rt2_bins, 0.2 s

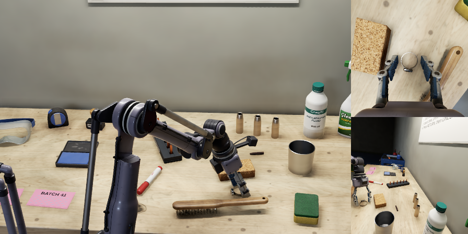R 388 -275 22, 16 -31 -94, -88 -47 1, 56. Camera -910 -271 1045, 85 12 -52, 11 -99 -4

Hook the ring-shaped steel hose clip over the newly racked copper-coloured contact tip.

0 128 128 126 128 128 128 119
